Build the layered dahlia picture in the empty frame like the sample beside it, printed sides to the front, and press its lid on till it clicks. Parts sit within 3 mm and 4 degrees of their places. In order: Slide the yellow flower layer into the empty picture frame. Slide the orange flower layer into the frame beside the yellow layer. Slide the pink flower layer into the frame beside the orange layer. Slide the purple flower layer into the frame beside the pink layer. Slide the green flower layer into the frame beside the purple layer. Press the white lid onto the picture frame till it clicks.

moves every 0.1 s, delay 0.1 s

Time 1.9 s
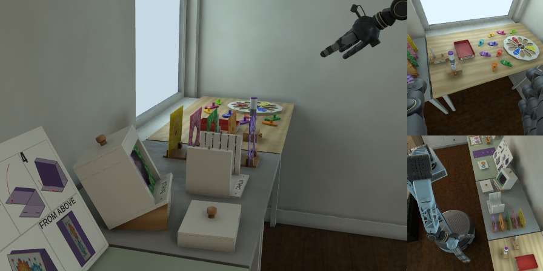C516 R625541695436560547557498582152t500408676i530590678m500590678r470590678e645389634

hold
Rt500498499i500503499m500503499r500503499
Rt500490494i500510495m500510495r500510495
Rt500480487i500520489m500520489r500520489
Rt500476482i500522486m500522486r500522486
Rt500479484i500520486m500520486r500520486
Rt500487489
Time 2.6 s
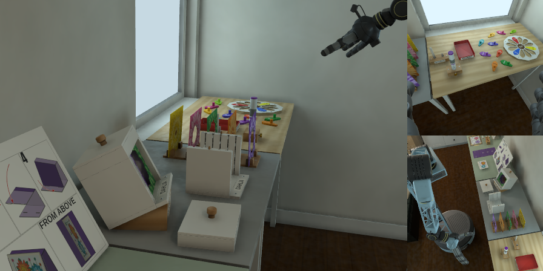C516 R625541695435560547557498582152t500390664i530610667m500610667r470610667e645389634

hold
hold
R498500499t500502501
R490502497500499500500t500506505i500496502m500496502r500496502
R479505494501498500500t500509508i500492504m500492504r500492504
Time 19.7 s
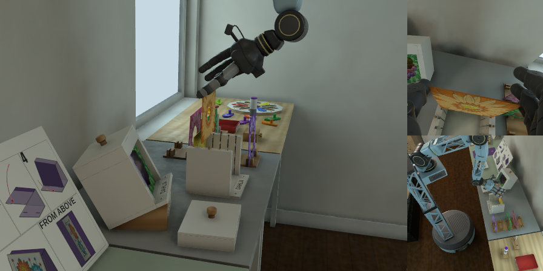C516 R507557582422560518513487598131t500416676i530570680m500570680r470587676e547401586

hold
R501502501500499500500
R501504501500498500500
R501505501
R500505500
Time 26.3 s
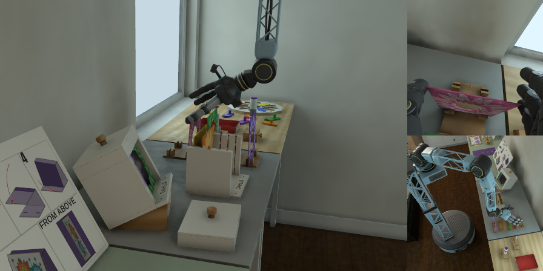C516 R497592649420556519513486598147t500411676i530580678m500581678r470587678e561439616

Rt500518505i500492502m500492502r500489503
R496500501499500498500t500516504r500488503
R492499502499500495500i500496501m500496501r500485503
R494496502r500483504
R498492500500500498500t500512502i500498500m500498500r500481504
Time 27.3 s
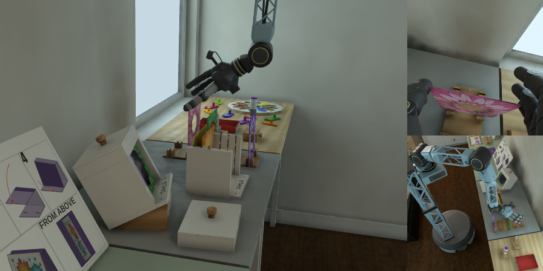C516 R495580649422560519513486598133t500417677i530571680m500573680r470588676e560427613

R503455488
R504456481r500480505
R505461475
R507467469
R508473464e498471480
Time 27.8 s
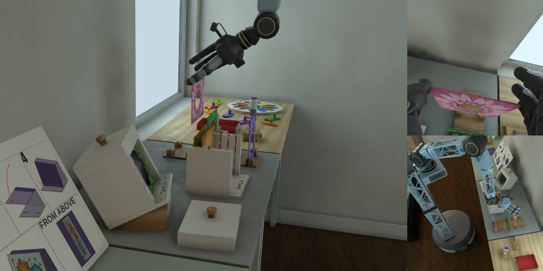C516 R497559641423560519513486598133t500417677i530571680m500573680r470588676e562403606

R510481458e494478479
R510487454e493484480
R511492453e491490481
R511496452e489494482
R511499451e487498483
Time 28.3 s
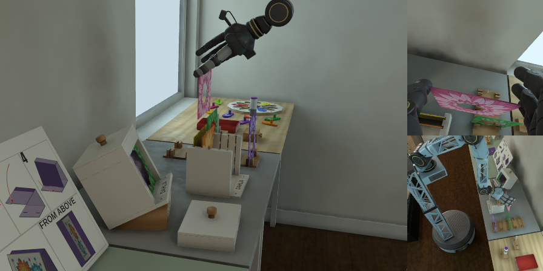C516 R503549618423560519513486598133t500416677i530571680m500573680r470588676e559391595

R511500452500500501500e486502483
R511502453t500511503r500479506e485506484
R511505455e484509485
R509509461e484513488
R507513468e484517491
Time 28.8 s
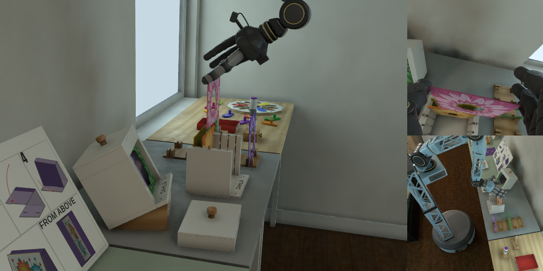C516 R511549590422560519513486598133t500416677i530571680m500573680r470587677e551392585

R505514478
R504513485
R502510492
R501508497
R500505500
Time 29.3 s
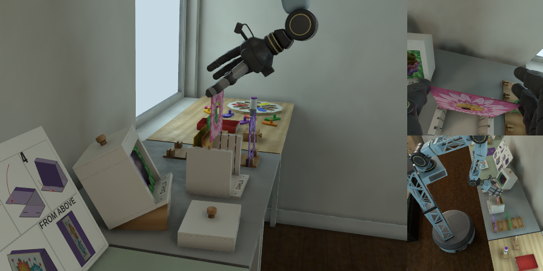C516 R513556581422560519513486598134t500416677i530571680m500573680r470587677e545401582

hold
hold
hold
R500501500
R500503499500499500500
R501505499500498501500
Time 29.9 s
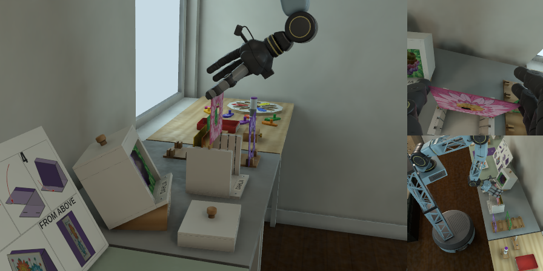C516 R513557581422560519513486598134t500416677i530571680m500573680r470587677e544403583

R501505500
R500505500t500511503r500478505
R499505500
R500506500
hold
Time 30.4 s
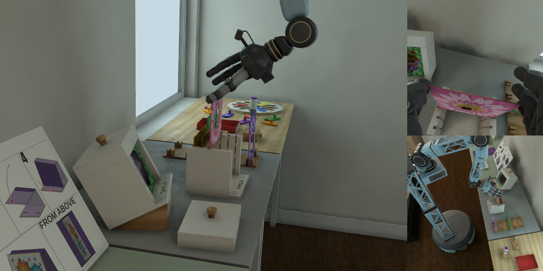C516 R513560581421559517511486598134t500415677i530571680m500573680r470587677e543407584

hold
hold
R500509499
R500519500
R500529500
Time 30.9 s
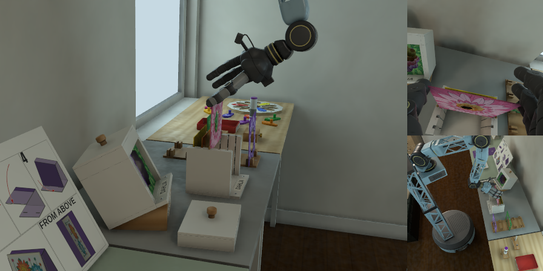C516 R513564581421559517511486598134t500415676i530571680m500573680r470586677e543409585

R500535500e490537503
R500538500
R500538500
R501534500
R501527500t500508502r500484504
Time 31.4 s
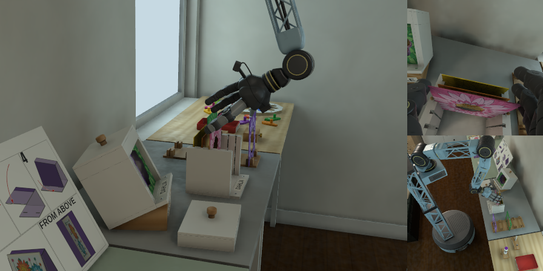C516 R513583581421559517511486598134t500415676i530571680m500573680r470586677e538429587

R500519500t500503501r500495502
R500512499t500499500r500501500
Ri500501500m500501500
R500501500i500502500m500502500r500501500
Rt500499500
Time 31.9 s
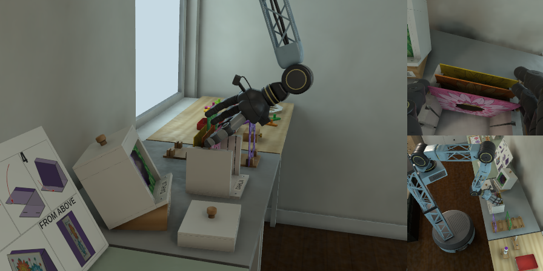C516 R513591581421559517511486598137t500413676i530572680m500573680r470589676e538439588

Rt500497500i500504500m500504500r500502500
Rt500495500i500509500m500509500r500505500
Ri500511499m500515498r500507499
Rt500495499i500513498m500513497r500504499
Ri500511497m500509497r500500501
Rr500497501
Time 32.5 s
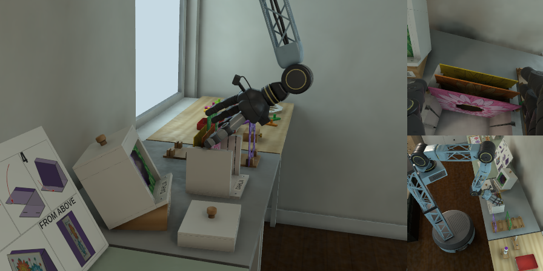C516 R513591581421559517511486598152t500408676i530584680m500588679r470596676e538439588

hold
R500495500i500502499r500498501
R501486501m500501500
R505480507500500499500e503476501
R513480520e508476508
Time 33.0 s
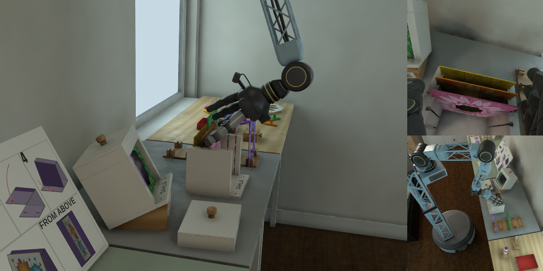C516 R513588581421559517511486598152t500405675i530592677m500592677r470593677e538436588

R520484532499500499500
R524492540499501499500
R526498542
R526499541500500499500
R526499541500500498500
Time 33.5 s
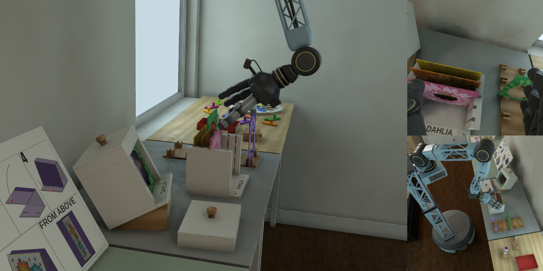C516 R523581598423561518512487598152t500405675i530592677m500592677r470593677e546428598

R526499542e518497520
R526499542500500499500e519499520
R526500542500500499500e520498521
R526499542500501498500e521496520
R526499540e521498519
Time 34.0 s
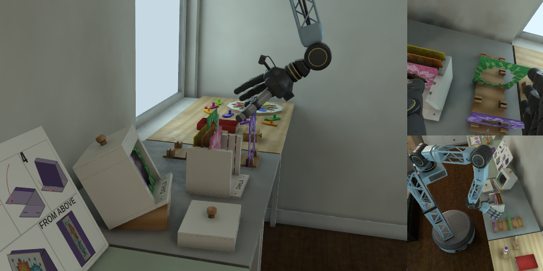C516 R536581619424562517511487598152t500405675i530592677m500592677r470593677e557427610

R521501535500500499500e516501515
R515507524
R508508513
R503505505
hold
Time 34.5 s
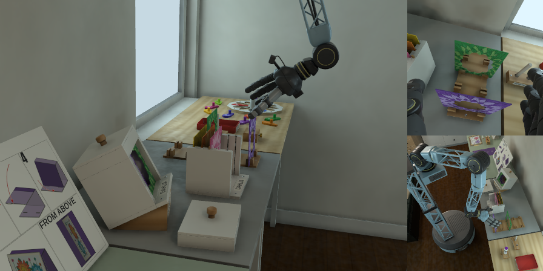C516 R547583637425564517511487599152t500405675i530592677m500592677r470593677e565428618

R500500499
hold
R499502500
R496507500500501500500
R494512500
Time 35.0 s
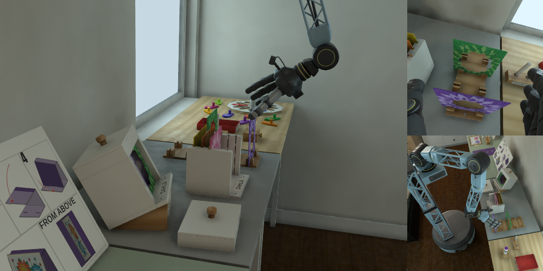C516 R547584638425564517511487598152t500405675i530592677m500592677r470593677e565429618

R495514500
R497513500t500504501i500498501m500496501r500495501
R499512500t500508501i500495501m500492501r500491501
R500510500t500511501i500492501m500489501r500489501
Rt500510500i500489501m500490500r500494500
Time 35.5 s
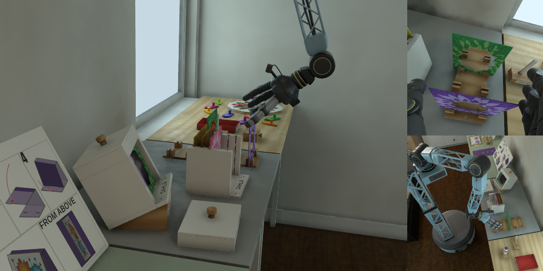C516 R545590638425564518512487598152t500407675i530591677m500591678r470590678e564435619

Rt500500501i500495500m500496499r500501500
Rt500497501i500496500m500497500
Rt500502501i500501500m500501500r500495501
Rt500510503i500497501m500497501r500491502
Rt500517504i500494502m500494502r500489503
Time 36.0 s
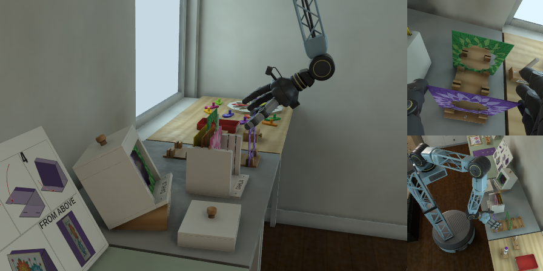C516 R545592638425564518512487598146t500411676i530581678m500579678r470587678e564437619

R501500499500500501500t500517504i500493502m500493502r500488503
R505500498500500503500i500494501m500494501r500487503
R506498499501500504500r500484504
R504494500i500498500m500497500r500482504
R501489500t500512502i500498500m500498500r500480505
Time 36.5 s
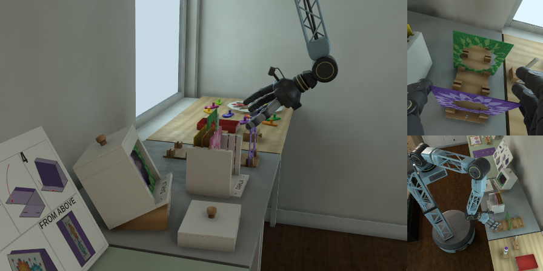C516 R546592637423561518513487598131t500418677i530574680m500572680r470589676e566438621

R499481499m500498500e498482496
R499472498e498473494
R498463496e498464491
R496457492e498458488
R493455486e497455484
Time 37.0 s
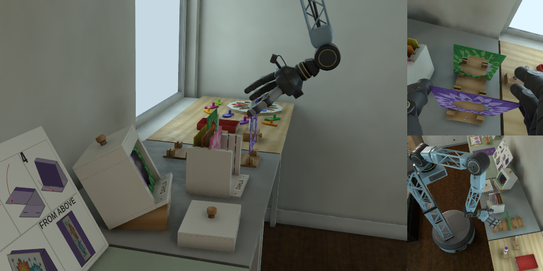C516 R546579636423561519513486598129t500417677i530572680m500570680r470589676e566427618

R490458480e496457481
R487464473e493463478
R483471466r500479505e489470476
R479479460e486478475
R477486456500500501500e483487474
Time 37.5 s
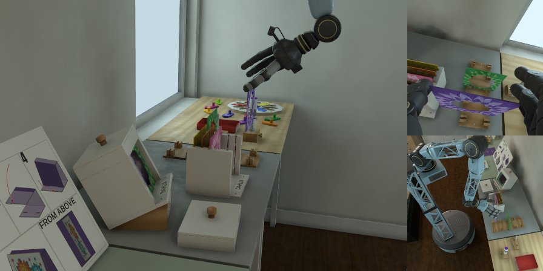C516 R540558624423561519513486598129t500417677i530572680m500570680r470589676e562404607

R477492454e480493473
R476496453e479497473
R476499452e478500473
R477501454e479502473
R479502458e480504473
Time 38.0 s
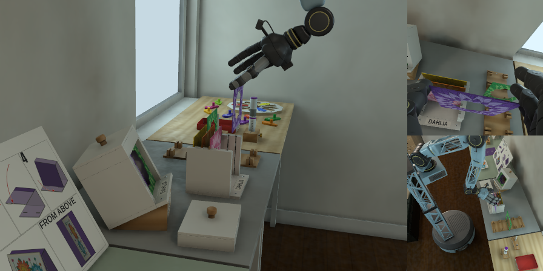C516 R528554598423561519513486598130t500417677i530572680m500570680r470588676e551400592

R483503464
R487504472
R490504480
R494504489
R497503494
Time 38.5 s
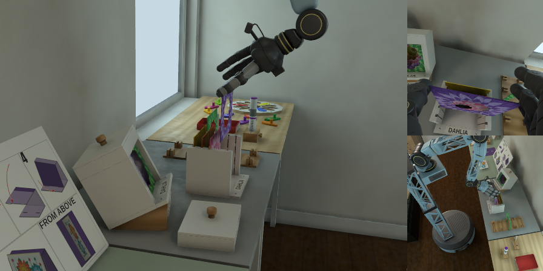C516 R520556581423560519513486598130t500417677i530572680m500570680r470588676e543403580

Rt500512502r500478505
hold
hold
R500501500500499500500
R500503501
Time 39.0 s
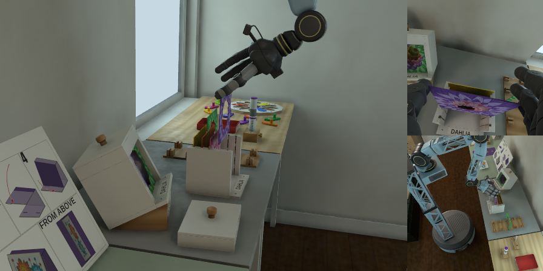C516 R519556579423560519513486598130t500416676i530572680m500570680r470587676e542404579

R500505501500499500500
R500505501
R500505500
R500505499
R500505499
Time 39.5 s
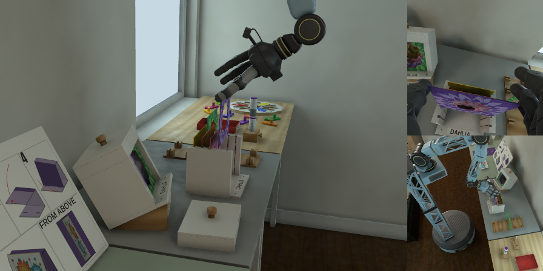C516 R519559579422560518512486598131t500416676i530572680m500570680r470587676e541406580

R501505500
R501504500
R500502500
hold
hold
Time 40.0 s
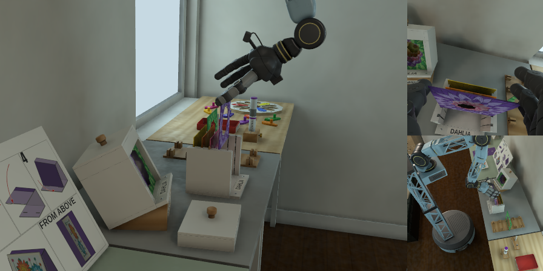C516 R519561579422560518512486598131t500416676i530572680m500570680r470587676e541409581

R500509500
R500520500
R500530500
R500536500e491539504
R501539500e491541503
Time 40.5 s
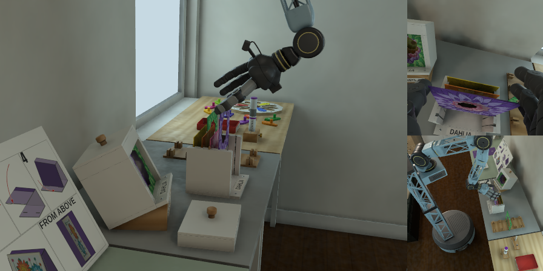C516 R519569579422560518512486598131t500416676i530572680m500570680r470587676e539417583

R500538500e493541502
R500534500e495535502
R501528500t500509502r500484504e496528500
R501520500t500503501r500495502e498519501
R500512499t500499500r500501500
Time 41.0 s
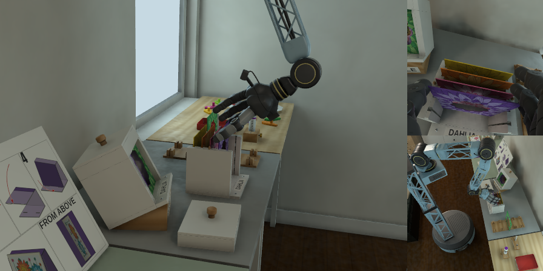C516 R519588579422560518512486598131t500416676i530572680m500570680r470587676e535438583

R500505500i500501500m500501500
Rt500499500i500502500m500502500r500501500
hold
Rt500497500i500504500m500504500r500503500
Rt500495500i500509500m500508500r500505501
